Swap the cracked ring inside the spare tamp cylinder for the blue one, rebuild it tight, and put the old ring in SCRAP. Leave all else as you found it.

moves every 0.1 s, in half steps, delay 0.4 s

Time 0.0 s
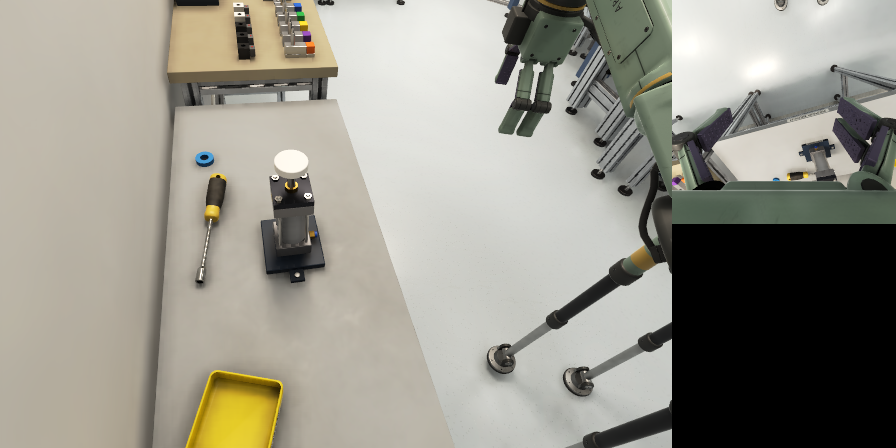C551 R572584379500600500488500401120e582554295

hold
B503498500
B512494500
B524488500
B536482500
B545476500
B552473500
B554472500
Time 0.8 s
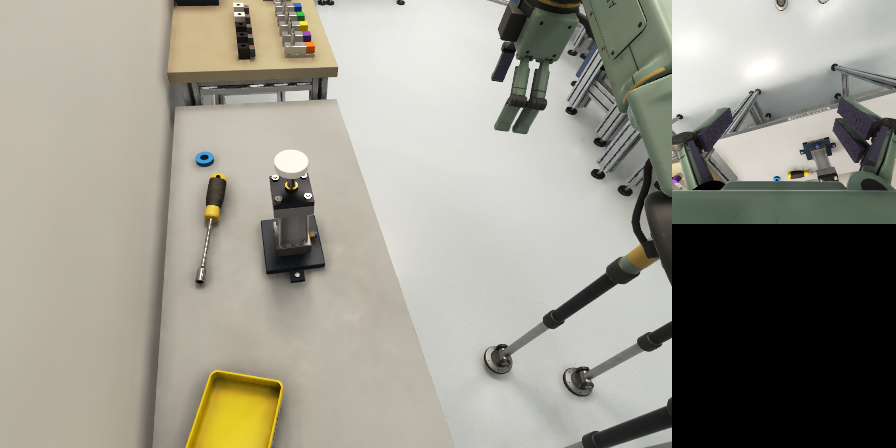C551 R567583381500600500488500401120e577554298

B554472500
B553472500
B547476500
B540480500
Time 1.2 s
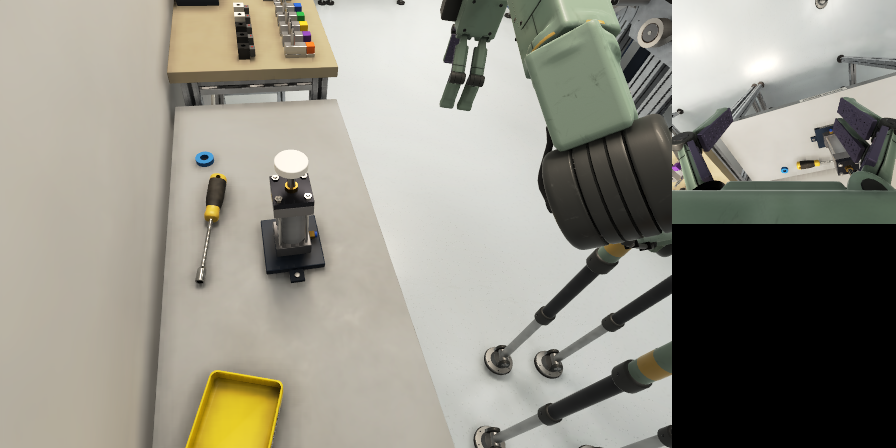C551 R547584395500600500488500401120e557554311

B531484500
B519490500
hold
hold
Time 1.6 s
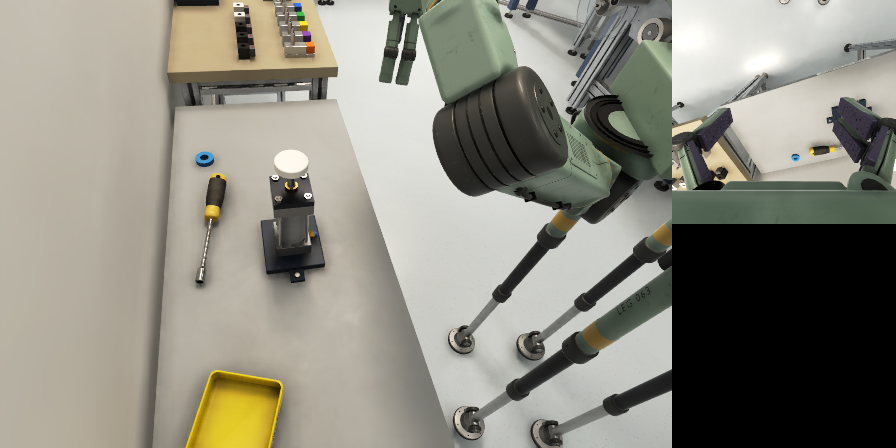C551 R527584409500600500488500401120e537554325

hold
hold
hold
hold
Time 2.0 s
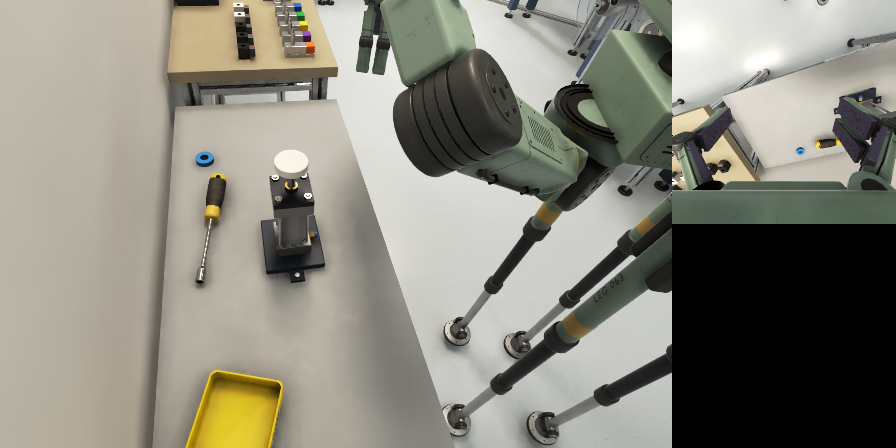C551 R522584412500600500488500401120e533554328

hold
R500496500
R500482500e500482500
R500464500e500464500
R500456500e500456500
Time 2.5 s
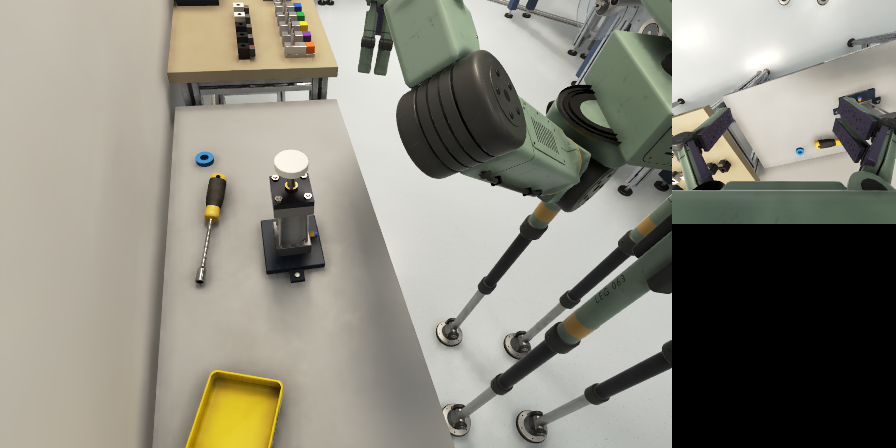C551 R523584412500600500488500401120e533554328

R500456500e500456500
R500464500e498460499
R500478500e498474499
hold
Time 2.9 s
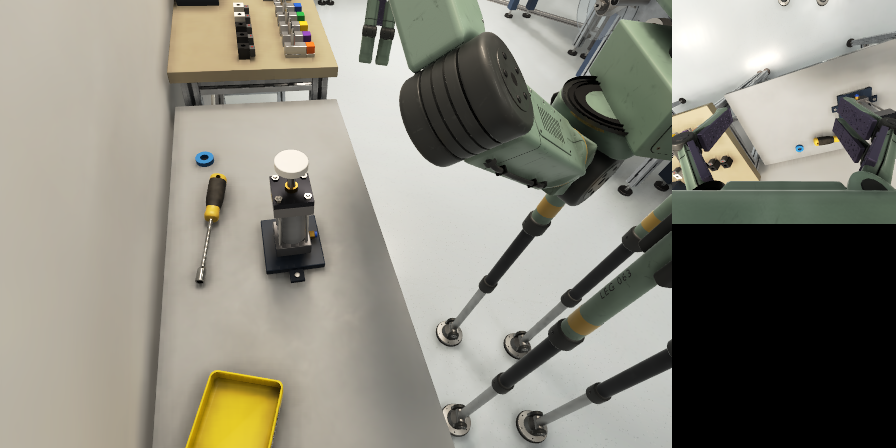C551 R523578412500600500488500401120e533550328

hold
hold
hold
hold
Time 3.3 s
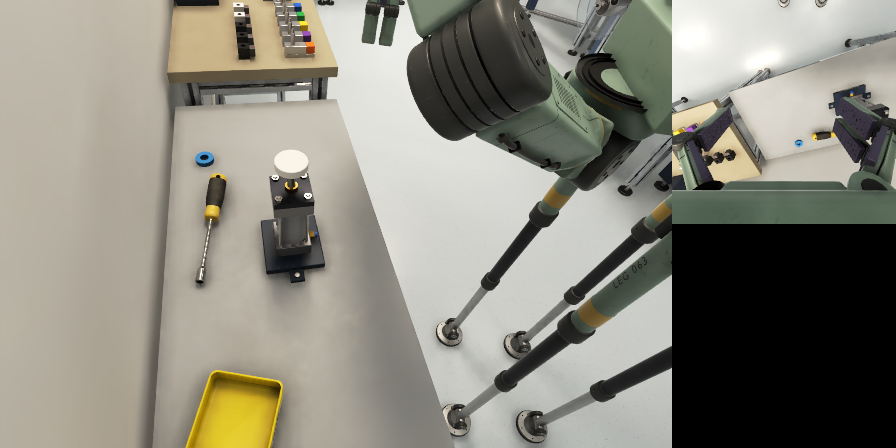C551 R523572412500600500488500401120e533542328

R494502478500494500460
R485504453500488500460
R473508424502486501460
R466510407500486500460
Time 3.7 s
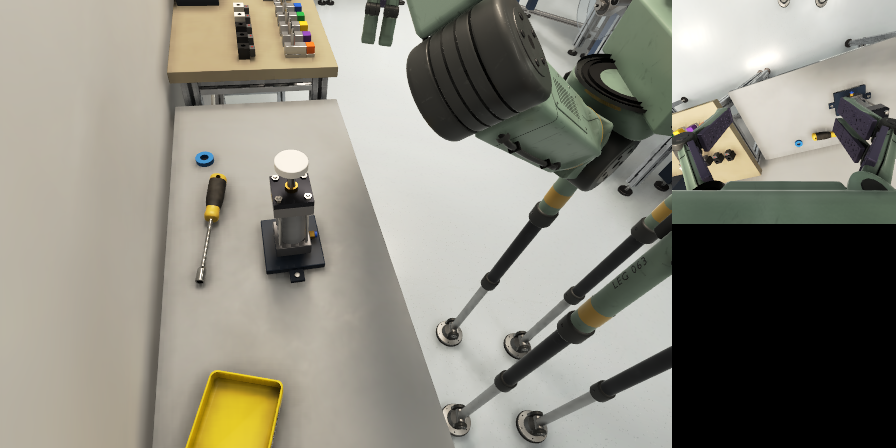C551 R523572412500600500488500401120e533542328

R461512395500486500460e537534427
R460510390500486500463e548528428
R460510390498486499500e565506435
R460512390498486499500e564508441
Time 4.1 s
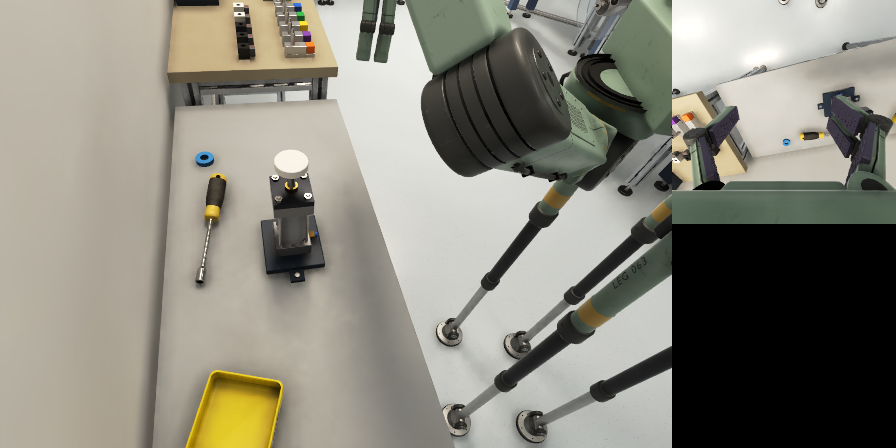C551 R518573400500600500496500400104e536545320

R464510399499488502500e560504453
R465510408499488502500e558494463
R474508427498486499500e543494475
R485506453498486499500
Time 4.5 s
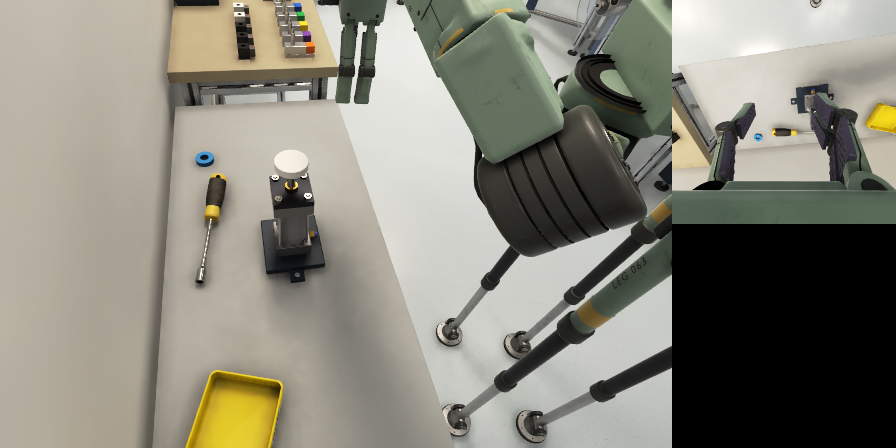C551 R509576373500600501509501400063e550552301

R492502477
hold
hold
R499500502
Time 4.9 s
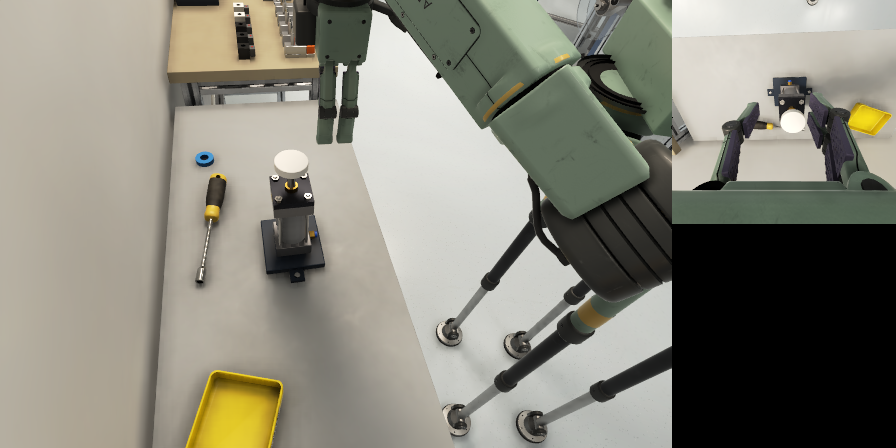C551 R503578357500600501518501402063e559552295

R496502500
R482510495
R465518490
R450528487
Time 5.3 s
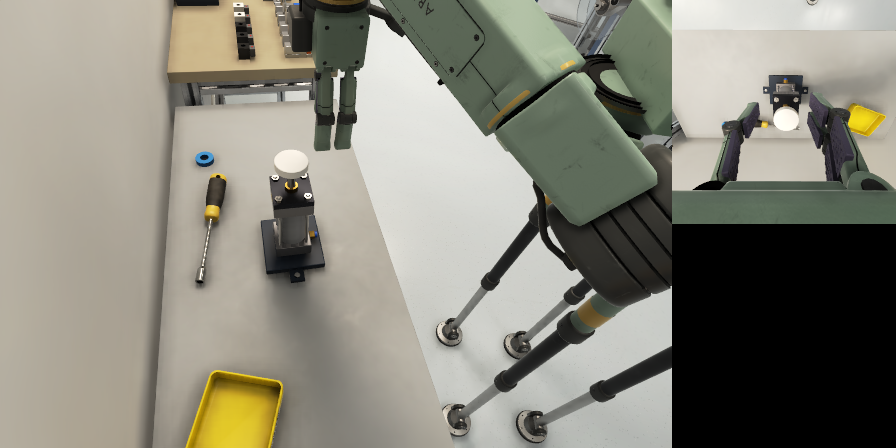C551 R503578356500600500519500402063e559552295

R450536487
R468544492
R484548496499498502500
R496540500
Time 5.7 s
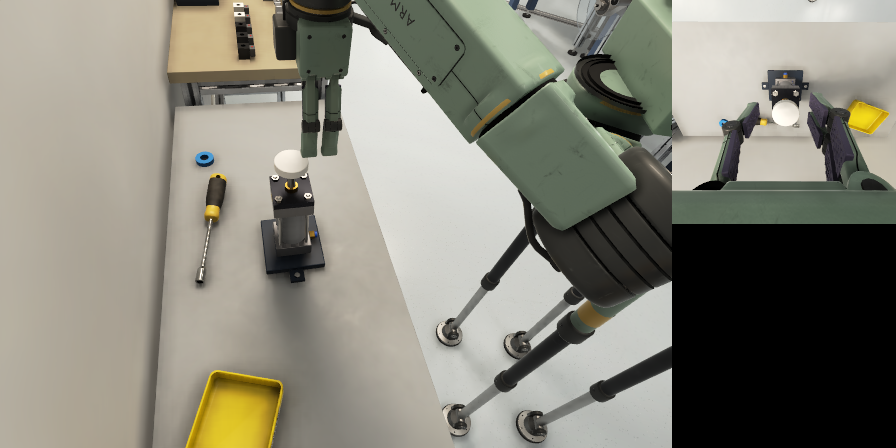C551 R496582354501600500519500402063e556554296

R500528500500500500477
R500516500
hold
R500502500
